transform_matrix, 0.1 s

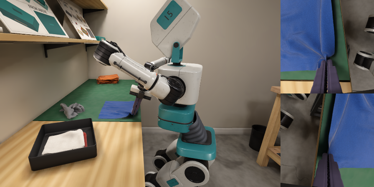R 365 -165 37, 23 21 -95, 88 38 30, 2. L 293 72 36, 31 3 -95, -88 -38 -29, 3. Base. Camera -70 876 443, 35 -88 -31, -92 -38 2
right matrix: -0.422 0.876 0.232 0.365 0.901 0.378 0.212 -0.165 0.098 0.298 -0.949 0.037; gripper: 0.002
left matrix: 0.372 -0.876 0.306 0.293 -0.924 -0.383 0.027 0.072 0.093 -0.292 -0.952 0.036; gripper: 0.003
base: 0.000 0.000 0.000

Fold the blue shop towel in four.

right matrix: -0.420 0.882 0.213 0.365 0.902 0.381 0.201 -0.165 0.097 0.276 -0.956 0.029; gripper: 0.001
left matrix: 0.373 -0.883 0.286 0.291 -0.923 -0.385 0.016 0.072 0.096 -0.269 -0.958 0.030; gripper: 0.006
